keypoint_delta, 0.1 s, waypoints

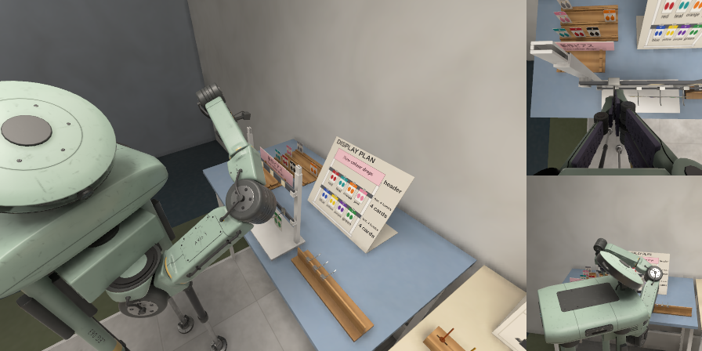R -101 458 763, 29 93 21, 49 4 -87, 1. Base. Camera 747, -4 60 80, 100 7 0

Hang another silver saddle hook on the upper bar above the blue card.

R500504503502500494498500502 B500500500
